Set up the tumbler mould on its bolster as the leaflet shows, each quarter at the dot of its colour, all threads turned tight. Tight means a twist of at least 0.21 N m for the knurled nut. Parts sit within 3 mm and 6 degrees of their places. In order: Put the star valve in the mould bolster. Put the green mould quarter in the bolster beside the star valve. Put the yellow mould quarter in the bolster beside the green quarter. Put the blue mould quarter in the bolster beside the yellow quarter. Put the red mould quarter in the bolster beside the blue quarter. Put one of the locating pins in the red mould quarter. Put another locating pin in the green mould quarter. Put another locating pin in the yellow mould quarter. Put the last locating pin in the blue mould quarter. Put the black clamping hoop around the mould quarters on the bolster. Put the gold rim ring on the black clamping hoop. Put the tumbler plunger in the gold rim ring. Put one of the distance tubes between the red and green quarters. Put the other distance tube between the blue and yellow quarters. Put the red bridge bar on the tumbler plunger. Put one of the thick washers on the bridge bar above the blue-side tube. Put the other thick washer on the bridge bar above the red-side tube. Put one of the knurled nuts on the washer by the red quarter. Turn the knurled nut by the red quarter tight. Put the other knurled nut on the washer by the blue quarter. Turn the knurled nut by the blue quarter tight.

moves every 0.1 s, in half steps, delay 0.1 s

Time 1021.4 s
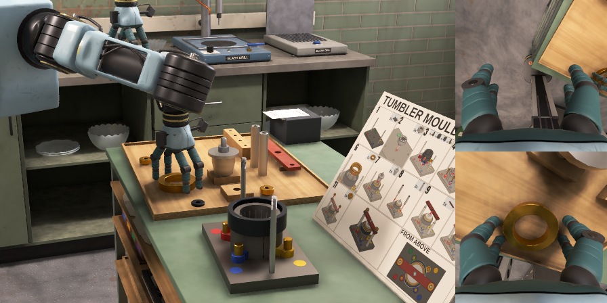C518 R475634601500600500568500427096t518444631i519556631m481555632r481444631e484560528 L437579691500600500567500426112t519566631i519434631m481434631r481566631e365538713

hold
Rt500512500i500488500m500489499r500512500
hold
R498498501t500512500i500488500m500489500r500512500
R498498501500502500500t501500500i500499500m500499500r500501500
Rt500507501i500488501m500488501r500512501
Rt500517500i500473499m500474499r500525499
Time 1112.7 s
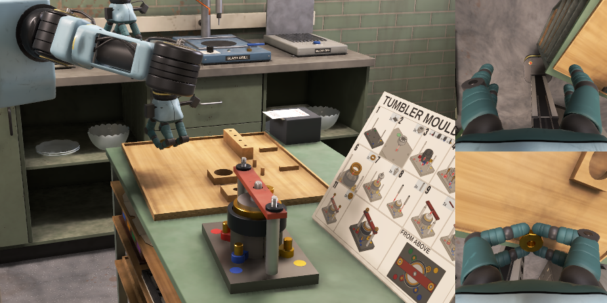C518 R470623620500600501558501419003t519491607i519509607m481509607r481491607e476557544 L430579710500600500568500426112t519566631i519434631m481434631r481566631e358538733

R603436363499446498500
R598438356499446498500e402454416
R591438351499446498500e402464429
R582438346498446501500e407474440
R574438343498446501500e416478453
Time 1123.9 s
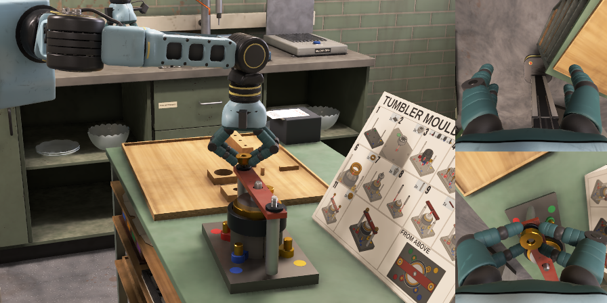C518 R511605544500600500600500493019t519482609i519517609m481518609r481482609e440541516 L430579710500600500568500426112t519566631i519434631m481434631r481566631e358538733

hold
hold
R496500502500502500500t500505500i500495500m500495500r500505500
R496500502500506500500
R496498502500512500500t500505499i500495500m500495500r500505500
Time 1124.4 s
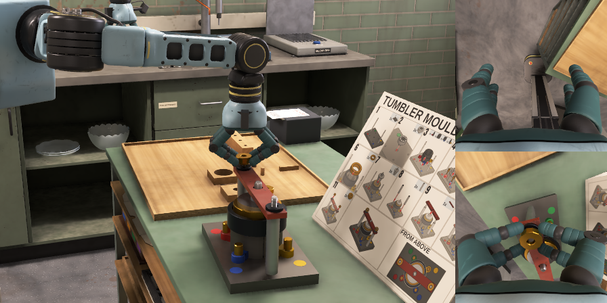C518 R512605544500600500600500497015t519484610i519516609m481516609r481484609e440541516 L430579710500600500568500426112t519566631i519434631m481434631r481566631e358538733

R497498499500524500500t500505499i500495500m500495500r500505500
R497498499500540500500t500501500i500499500m500499500r500501500e502508499
R497498499500562500500t500503498i500496497m500495497r500504497
R497498499500594500500t500505495i500492493m500491493r500508493
R497498499500622500500
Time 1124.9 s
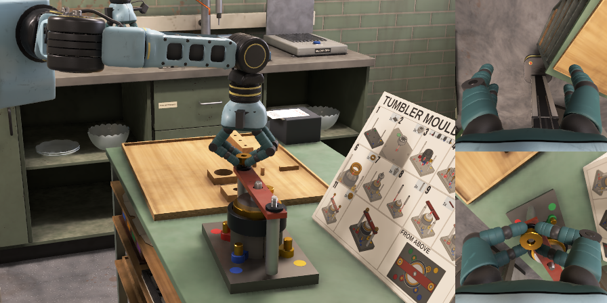C518 R511605544500600500596500473008t519488609i519512609m481513609r481488609e441542516 L430579710500600500568500426112t519566631i519434631m481434631r481566631e358538733

R496498500499642498500t500505496i500492494m500492494r500508494e500498500
R496496502499652498500t500505497i500492494m500492494r500509494
R496496502499656498500t500506496i500491493m500491493r500510493
R496496502502658499500t500507496i500490493m500490493r500511493
R496496500500658500500e500498500
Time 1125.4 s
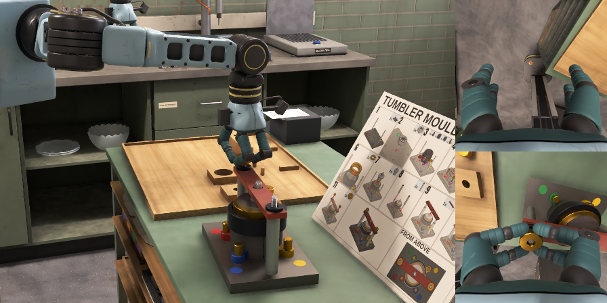C518 R511606544500600500533500406004t519490607i519510607m481510607r481490607e441541516 L430579710500600500568500426112t519566631i519434631m481434631r481566631e358538733

R497496499500658500500i500490493
R497496499500658500500i500490493
R497496499499658498500
R497496499499658498500e504494503
R497496499500658500500
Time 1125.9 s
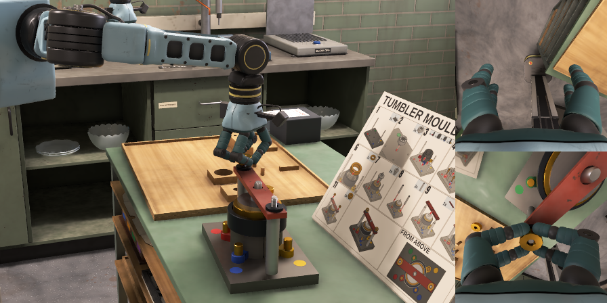C518 R511606544500600500433500426003t519491607i519510607m481509607r481490607e441539516 L430579710500600500568500426112t519566631i519434631m481434631r481566631e358538733

R498496501500660500500
R497496499500660500500e503498501
R497496499500658500500
R496496500500658500500
R496496500500658500500
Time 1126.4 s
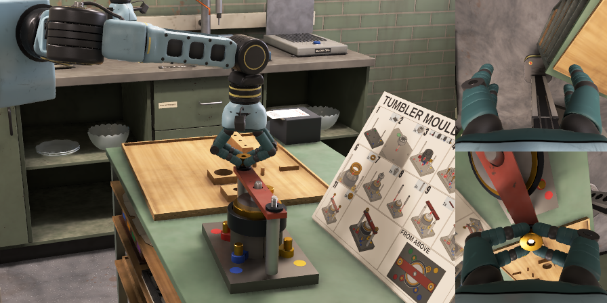C518 R512606544500600500403500523003t519491607i519510607m481509607r481491607e441538517 L430579710500600500568500426112t519566631i519434631m481434631r481566631e358538733

R497496499500658500500e504494503
R497496499500658500500
R497496499500658500500e503500501
R497496499500658500500
R498496501500658500500
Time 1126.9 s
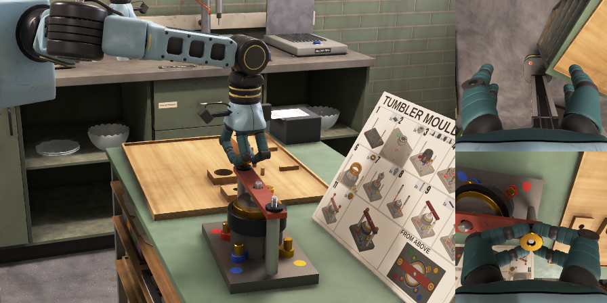C518 R511606544500600500473500596003t519491607i519510608m481509607r481491607e441537517 L430579710500600500568500426112t519566631i519434631m481434631r481566631e358538733

R496496502500658500500
R498496501500652500500e504494503
R497496499500612500500
hold
hold
